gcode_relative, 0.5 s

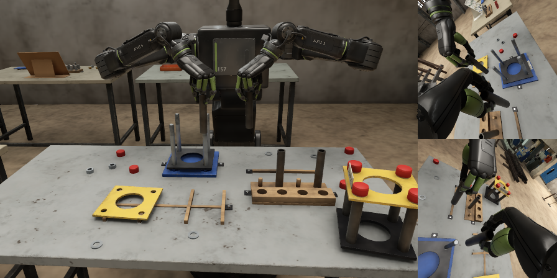R 433 -92 1081, 1 0 -100, 42 91 1, 15, tips 15 30 124, 24 60 126, 7 59 125, -10 43 56, -22 42 51. L 365 53 1070, 0 0 -100, -33 95 0, 14, tips 14 -30 124, 24 -60 125, 5 -60 125, -10 -43 56, -22 -42 51. Base. Camera 1400 13 1359, -92 -9 -39, -8 100 -3

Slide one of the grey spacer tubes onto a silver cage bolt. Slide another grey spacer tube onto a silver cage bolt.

T1 G91 G1 X-35.6 Y-96.7 Z21.3 A0.3 B0.2 C5.9 S0.6
T2 G91 G1 X-57.7 Y-101.6 Z33.9 A0.6 B-0.1 C-17.5 S0.1
